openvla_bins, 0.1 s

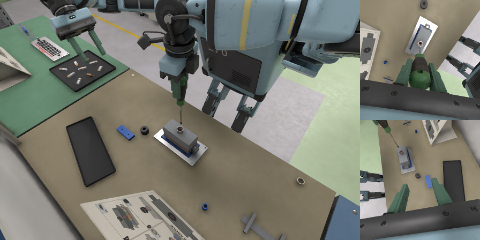R -268 -202 596, 47 84 29, -71 55 -44, 49. L 0 -85 537, 2 62 79, 46 -70 54, 33. Base. Camera 1504, -1 -62 -78

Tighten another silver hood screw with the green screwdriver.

128 128 128 128 128 128 113 124 126 131 127 102 93 1 128 128 128
